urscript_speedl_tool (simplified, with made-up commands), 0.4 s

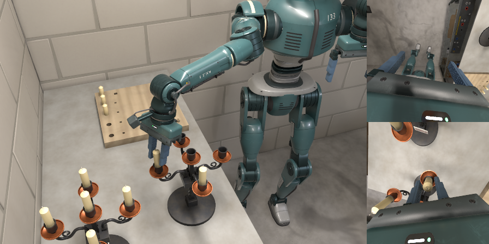R -84 663 662, -15 97 -18, -74 1 67, 33. L 477 523 849, 0 100 0, -99 0 -10, 110. Base. Camera 1780, -1 63 78, 100 2 0

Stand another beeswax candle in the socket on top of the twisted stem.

right: speedl(in_tool([-0.001, 0.000, -0.063, 0.00, 0.00, 0.00]), a=5)
right: rq_move(179)
left: speedl(in_tool([0.000, 0.000, 0.000, 0.00, 0.00, 0.00]), a=5)
left: rq_move(0)
set_base([0.000, 0.000, 0.000])
